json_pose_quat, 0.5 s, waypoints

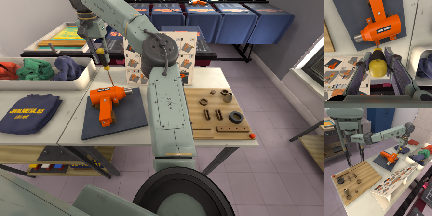R 645 462 242, -2 0 -100, -29 96 1, 30. Base. Head 20 50. Camera 228 26 536, 60 22 -77, 34 -94 0
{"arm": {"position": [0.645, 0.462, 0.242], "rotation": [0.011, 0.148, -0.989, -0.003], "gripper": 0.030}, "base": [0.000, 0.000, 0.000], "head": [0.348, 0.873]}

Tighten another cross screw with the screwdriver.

{"arm": {"position": [0.645, 0.462, 0.234], "rotation": [0.012, 0.225, -0.974, -0.002], "gripper": 0.022}}
